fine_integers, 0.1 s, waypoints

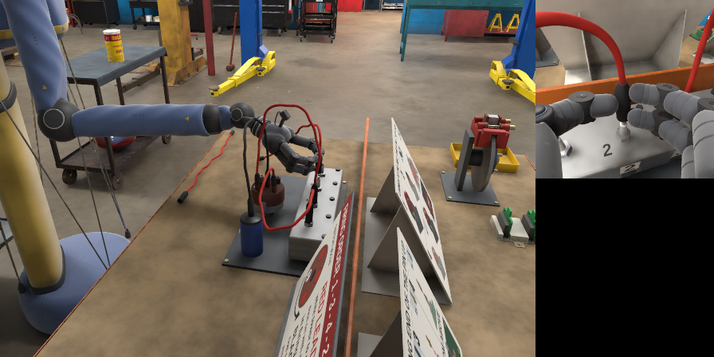R 721 -891 163, 55 -75 -36, -81 -58 -3, 10, tips 0 -18 159, 15 13 160, -15 14 161. Base. Camera 172 -1796 686, 35 80 -48, 91 -41 -1
72059,-89138,16282,19835,-10468,13881,962,0,-1832,15897,1517,1342,15950,-1517,1417,16051,0,0,0

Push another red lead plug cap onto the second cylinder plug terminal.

72030,-89135,15783,19948,-10249,13605,0,0,-628,15100,1517,826,15726,-1517,221,15439,-17,-34,2
